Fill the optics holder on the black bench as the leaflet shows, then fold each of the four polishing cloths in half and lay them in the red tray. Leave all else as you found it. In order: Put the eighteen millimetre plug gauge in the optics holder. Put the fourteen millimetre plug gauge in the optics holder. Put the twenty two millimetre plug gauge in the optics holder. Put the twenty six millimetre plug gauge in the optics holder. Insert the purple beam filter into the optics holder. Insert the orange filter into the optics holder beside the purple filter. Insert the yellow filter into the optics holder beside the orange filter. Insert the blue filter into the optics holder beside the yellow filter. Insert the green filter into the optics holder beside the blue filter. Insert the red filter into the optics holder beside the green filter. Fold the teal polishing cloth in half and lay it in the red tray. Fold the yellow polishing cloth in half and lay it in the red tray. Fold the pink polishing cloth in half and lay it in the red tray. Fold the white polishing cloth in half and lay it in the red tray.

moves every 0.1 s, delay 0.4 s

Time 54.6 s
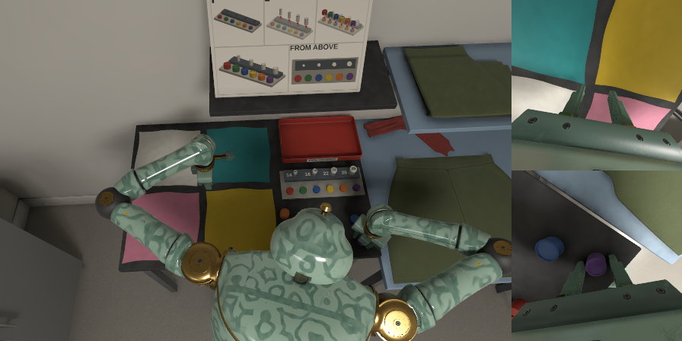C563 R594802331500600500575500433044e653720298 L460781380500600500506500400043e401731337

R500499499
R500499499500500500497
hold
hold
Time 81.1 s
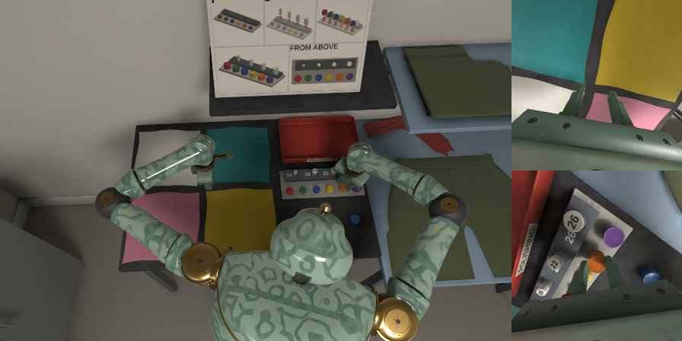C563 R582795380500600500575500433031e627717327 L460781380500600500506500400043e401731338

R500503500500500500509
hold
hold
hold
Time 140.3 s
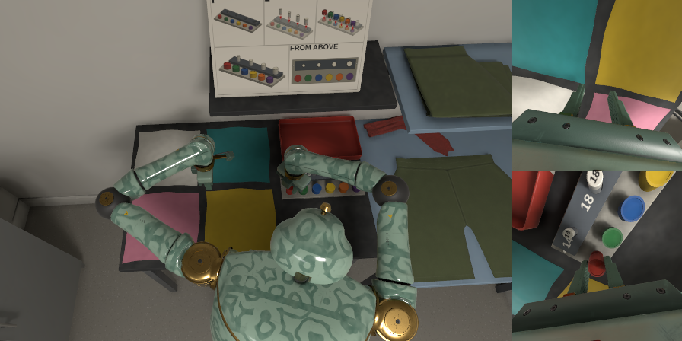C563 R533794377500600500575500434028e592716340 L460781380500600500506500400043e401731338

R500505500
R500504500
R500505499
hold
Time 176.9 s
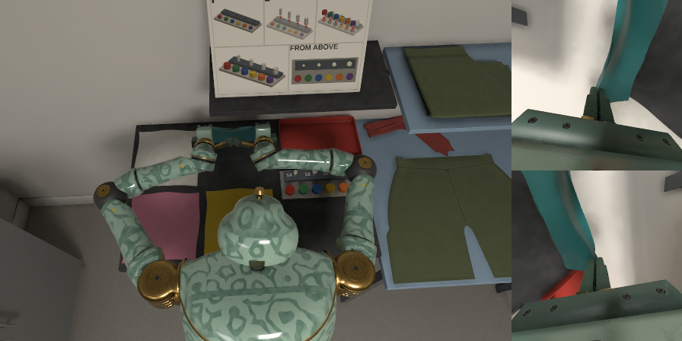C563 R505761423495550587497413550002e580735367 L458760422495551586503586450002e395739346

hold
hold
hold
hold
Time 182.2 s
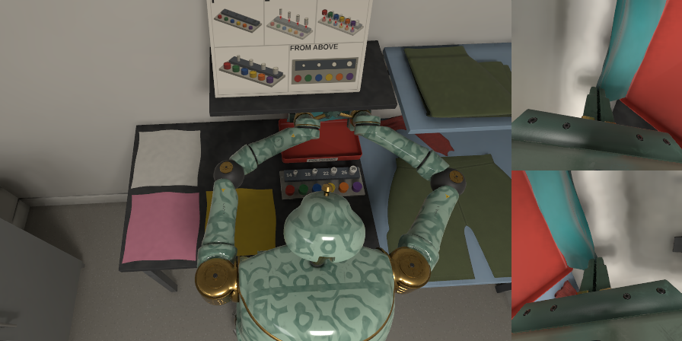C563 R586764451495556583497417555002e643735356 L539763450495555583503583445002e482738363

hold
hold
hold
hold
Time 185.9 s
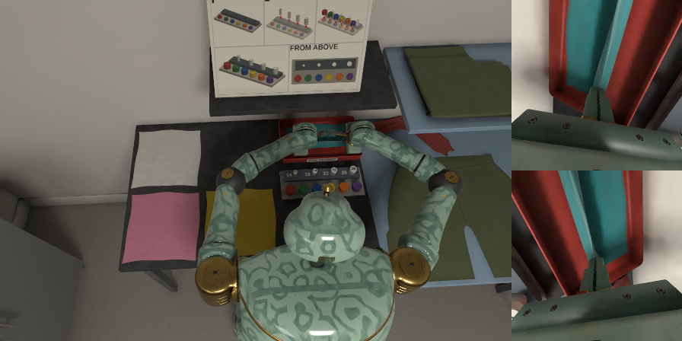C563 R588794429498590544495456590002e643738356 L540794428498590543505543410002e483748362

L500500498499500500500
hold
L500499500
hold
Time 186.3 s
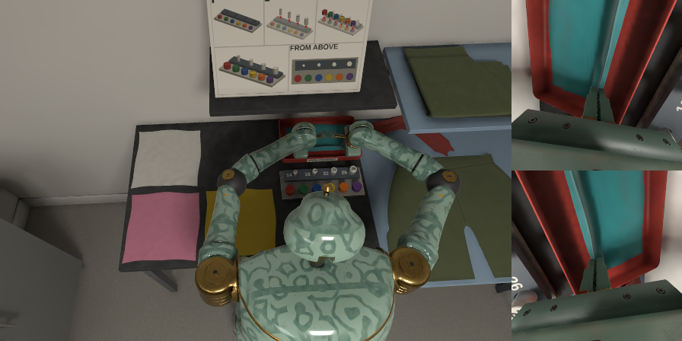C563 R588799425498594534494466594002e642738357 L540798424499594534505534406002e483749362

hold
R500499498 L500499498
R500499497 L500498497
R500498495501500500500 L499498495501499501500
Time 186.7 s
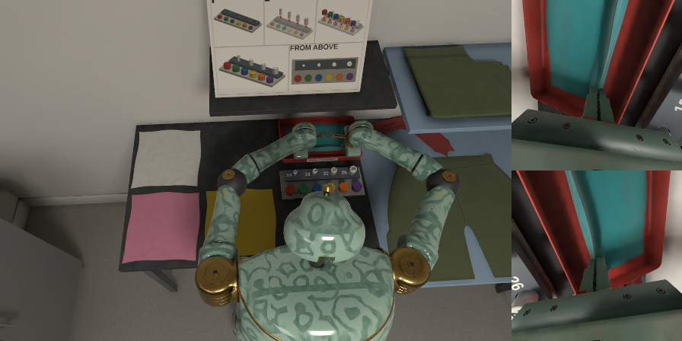C563 R588799425498594533494467594002e642738357 L540798423499594533505533406002e483749362

R500498494 L499498494
R501498493 L500498493
R501498494 L500497494
R500498495 L500498495
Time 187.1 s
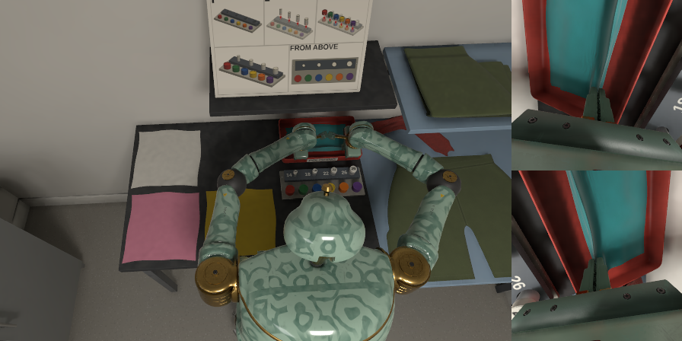C563 R588799424498594534494466594002e642738357 L540798423499594533505533406002e483749362

L500498497
R500499498 L500499498
hold
hold
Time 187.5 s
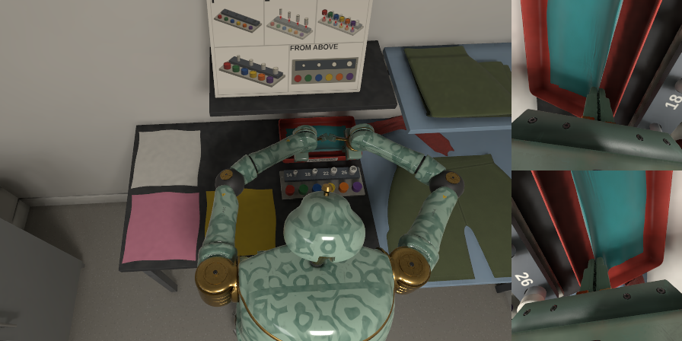C563 R588798422498594534494466594002e644738355 L540797421498594534506534406002e481749362

hold
R500500499499500500500 L500500499499500500500
R500500498497500500500 L500500498497500500500
R500501498494500500500 L500501498494500500500
R500501497491500500500 L500501497492500499500
R500502496490501500500 L500502496490500499500
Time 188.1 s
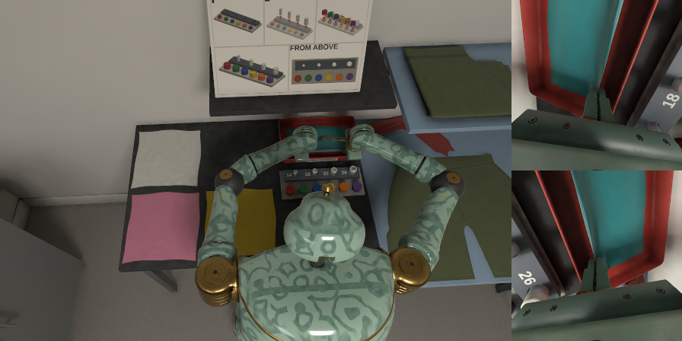C563 R588798421498594534494466594002e644738355 L540797420498594534506534406002e481749362

R500502495490501500500 L500502496490500500500
R500502495490500499500 L501502496490501500500
R500502496491500499500 L501502496492500500500
R500502497493500500500 L500502496494500499500
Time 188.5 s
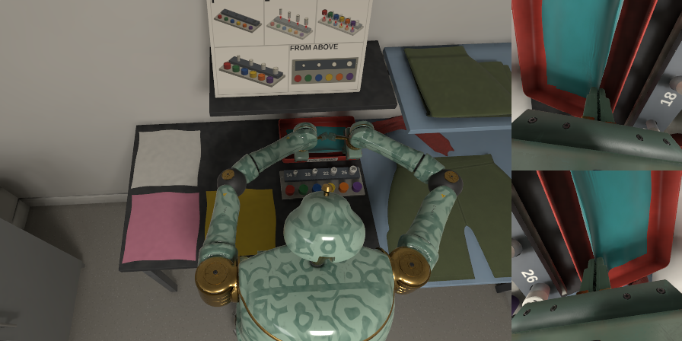C563 R588799420498596527494473596002e642737356 L540798419498596527506527404002e483748362

R500501497496500500500 L499501497496500500500
R500500498 L500500498498500500500
hold
hold
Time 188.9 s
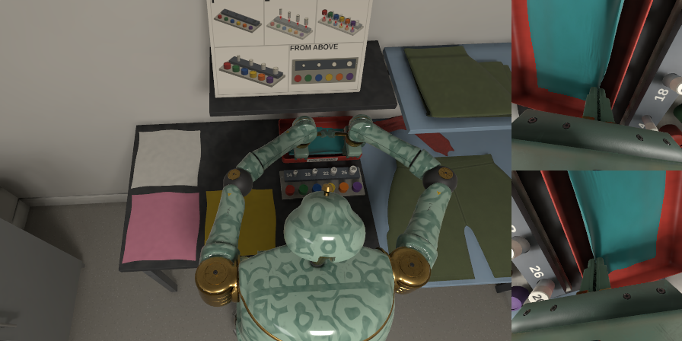C563 R588800419499599513495487599002e638737359 L541799418499599513506513401002e488747361

hold
R500499501500500500510 L499499501500500500510
R500498502499500500511 L499498503499500500511
R499495503 L500495504
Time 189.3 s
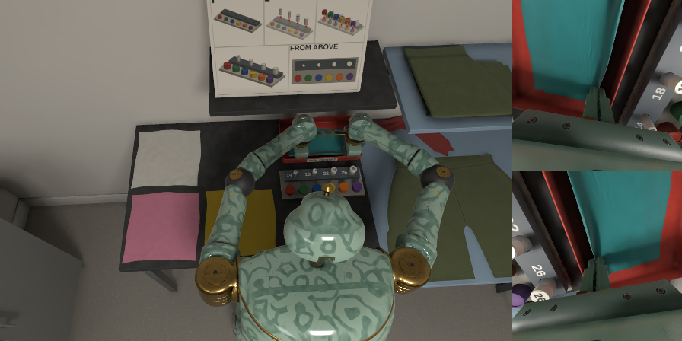C563 R588800418499600509495491599002e638737360 L541799417499600509506509401002e489747361

R500492502 L500492503
R500490501 L500489501
R500489500 L500489500
R499489499 L500489499
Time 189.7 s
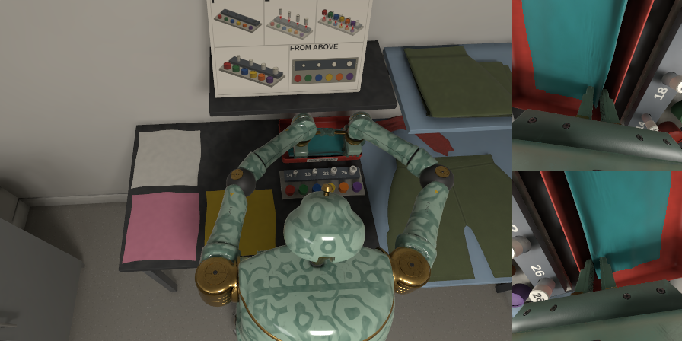C563 R588800419499600509495491599013e637737360 L540799418499600509506509401013e490747361

R500488499 L500489499
R500488499 L500488499
R500488499e500491500 L500488499
R500489498e500491500 L500489499
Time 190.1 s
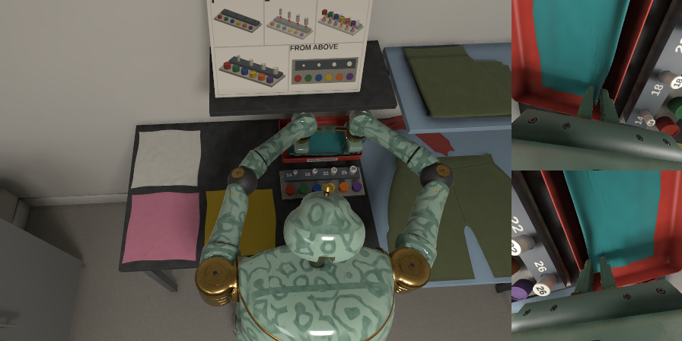C563 R588796420499600508495492600013e636735360 L540795419499600508506508401013e491745361

R500489498 L500489498
R500490498 L500490497
R500491498 L500491498
R500493498 L499493498
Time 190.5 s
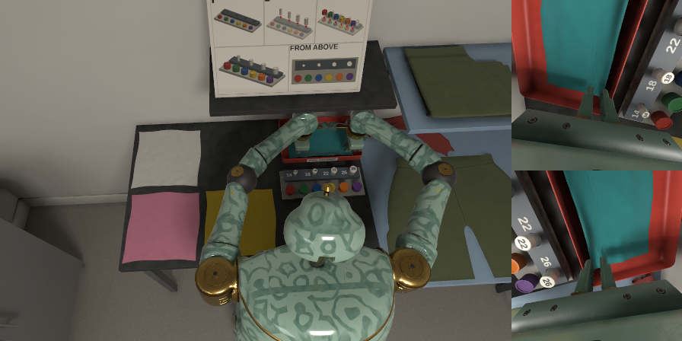C563 R588791419499600508495492599013e637732360 L540791419499600508506508401013e491742362

R500495498 L500495498
hold
R500499499
hold
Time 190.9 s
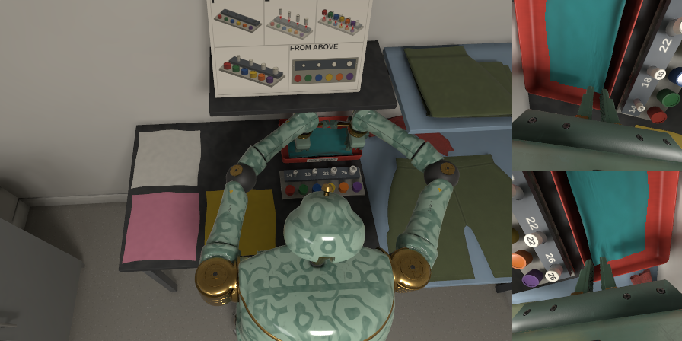C563 R588788419499600508495492600013e637730360 L541787418499600509506509401013e490740362

hold
R494495496500499500505 L494494496500500500505
R487490492499499500515 L487490492499500500515
R478486487498500500500 L478487486498500500500
R471487482497500500505 L471486482497501500504
R465491478 L465490478497501500500e453495501
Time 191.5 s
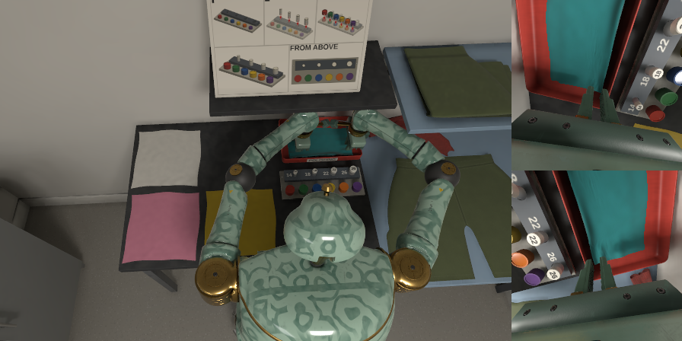C563 R588787419499600508495492600013e637729360 L541786418499600508506508401013e490740362

R462496476498500500504 L462496476498500500504
R461499475 L462500474498500500500
R460499475499500500503 L461500474497500500503
R460499474499500500500 L460500473
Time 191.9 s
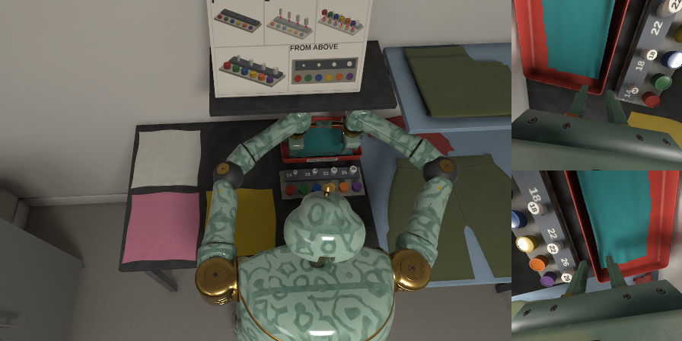C563 R580783414499600506494494600033e634726361 L533781413500600506505506400032e478739363

R460500473498500500500 L460500472
R461500472498500500500 L461500472498500500500
R462499471498500500503 L461500471497500500504
R464499471 L462500470
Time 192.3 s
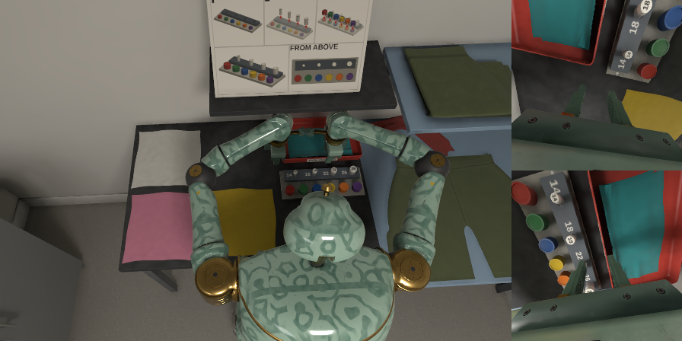C563 R564782404500600504494496600040e627723364 L517780403500600505505505400039e458739361

R465500470 L464500470498500501500e464501477
R466500469499500500500 L466501469498500501500e467502475
R468501469 L468501469498500500500
R470503468 L469503467
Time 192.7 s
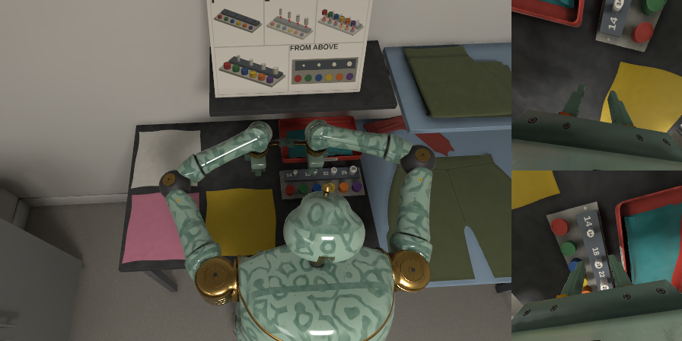C563 R548782392500600502494498600043e616721367 L501780392500600503505503400043e439738354

R471507466 L471507466
R472510466 L472510466
R473512465 L472512465
R474514464 L474514464
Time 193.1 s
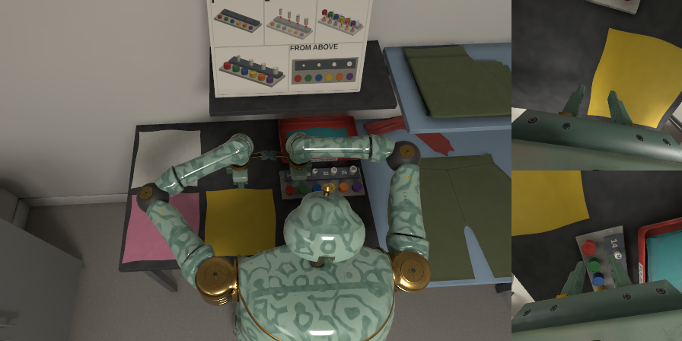C563 R534782380501600501494499600043e605718369 L486781379500600501505501400043e425739343

R475515463 L475515464
R478515465 L478515466
R482514468 L481514468
R487511476 L487511476
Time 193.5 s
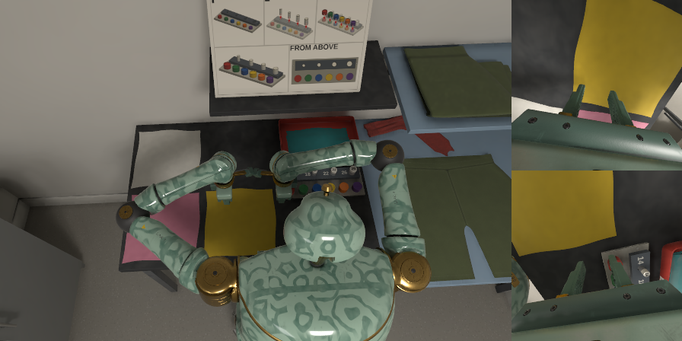C563 R522786365501600501494500600043e593718369 L474785365500600501505501400043e412740329

R492507485 L492507485
R496503493 L497503492
hold
hold
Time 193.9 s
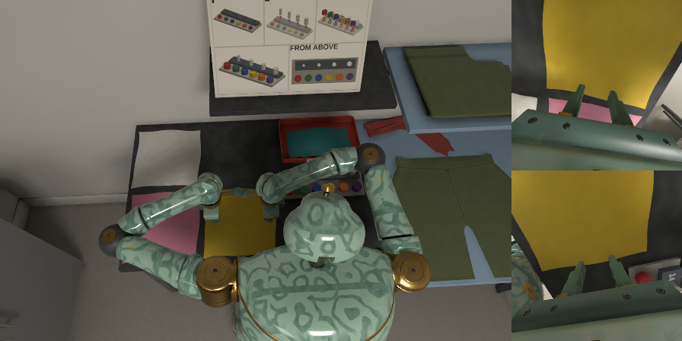C563 R512792351501600500494500600043e581720368 L465791351500600501505501400043e404741312

hold
hold
hold
R501500500 L500500501
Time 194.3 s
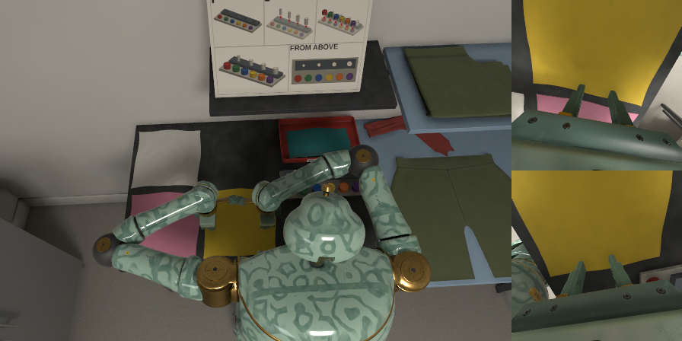C563 R510794347500600500494500600043e578720367 L463793347500600500505500400043e402740307

hold
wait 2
R500502499 L500502500
R501505499 L500506500
R501510499 L501510499
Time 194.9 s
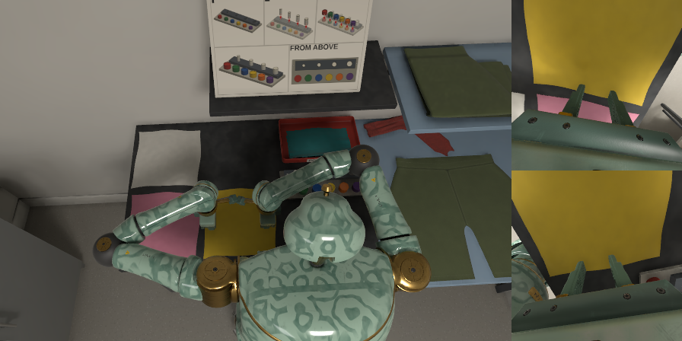C563 R510794347500600500494500600043e578721367 L463793347500600500505500400043e402741307

R501512499 L501512499499499500500
R501513499499500500500 L501513500
R501513499 L501513500
R500510500 L501509500
R500506500 L500505499
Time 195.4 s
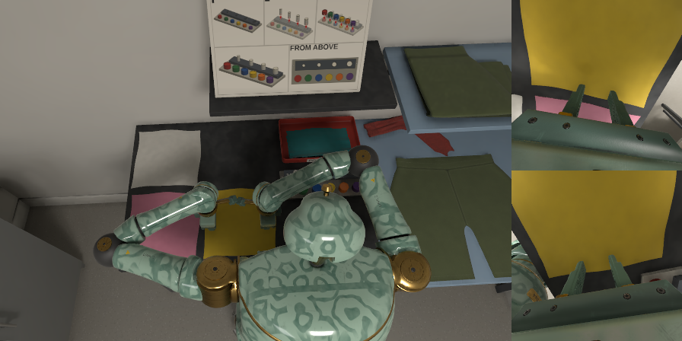C563 R511797347500600500494500600043e578722367 L463796347500600500505500400043e403742307

L500502499
hold
L500500500
hold
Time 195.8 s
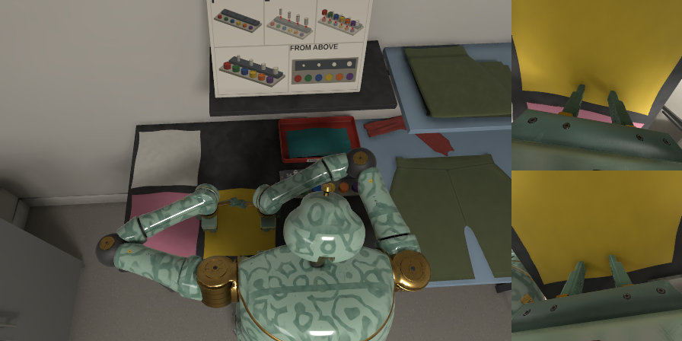C563 R511802346500600499494501600043e577726367 L463801347500600499506499400043e403744308

hold
hold
R500501500 L500500500
R500503500 L500502500
R501504500 L501503500
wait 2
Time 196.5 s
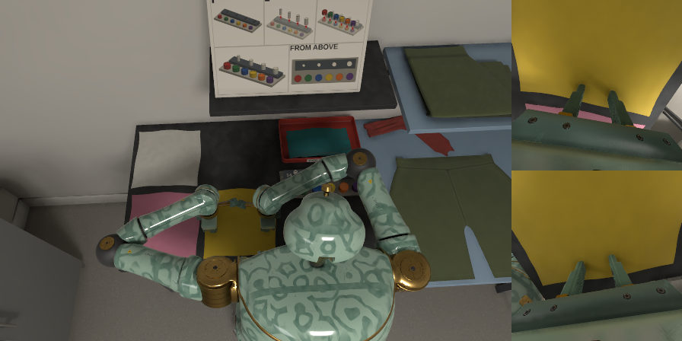C563 R511802346500600499494501600043e577726368 L463802347500600499506499400043e403744308

R500504500500500500491 L500502500500500499490
hold
hold
L501502499499500500503
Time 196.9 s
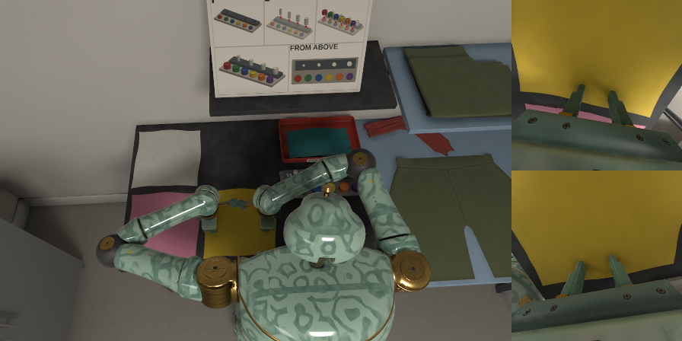C563 R511802346500600499494501600043e578727368 L463802347500600500506500400043e403744308

R501504500501500500493 L501502499499500500495
hold
hold
hold
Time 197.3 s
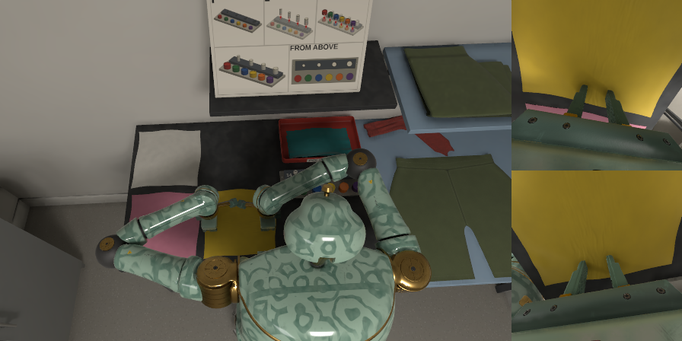C563 R511802346500600499494501600036e578727368 L463802347500600500506500400034e403744307

R501504501500500500492 L500502499499500500493
hold
hold
hold
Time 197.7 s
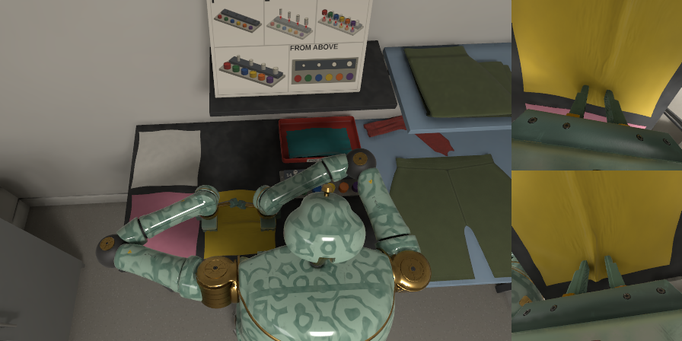C563 R511802346500600499494501600030e578727368 L463802347500600500506500400030e403744308

R501504501501500500493 L500502499500500499493
hold
hold
hold
hold
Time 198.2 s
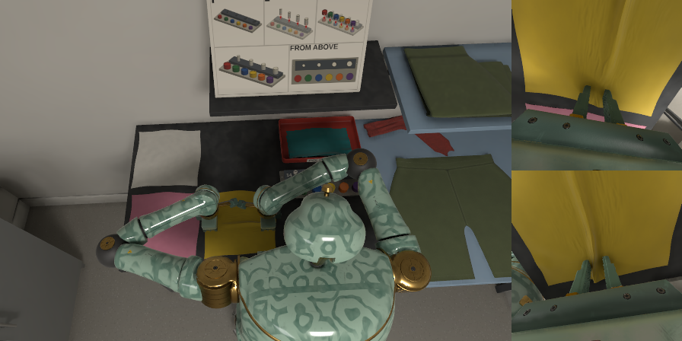C563 R511802346499600499494501600023e578727368 L463802347500600500506500400024e403744308

hold
hold
R500500500500500500500 L500500500
hold
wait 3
